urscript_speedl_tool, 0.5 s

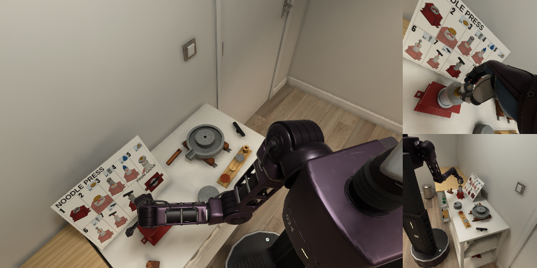R -272 886 302, 0 100 0, -57 0 82, 23, tips 12 20 104, 21 56 105, 5 56 105, -8 34 49, -18 33 45. Base. Camera 1097, -5 80 59, 100 7 0

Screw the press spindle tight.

speedl(in_tool([-0.002, 0.002, 0.001, 0.00, 0.01, -1.83]), a=5)
rq_move(151)
set_thumb([0.000, -0.004, 0.000])
set_index([-0.001, 0.010, 0.000])
set_middle([0.000, 0.008, 0.000])
set_ring([0.001, 0.000, 0.010])
set_little([-0.001, 0.000, 0.008])
set_base([0.000, 0.000, 0.000])
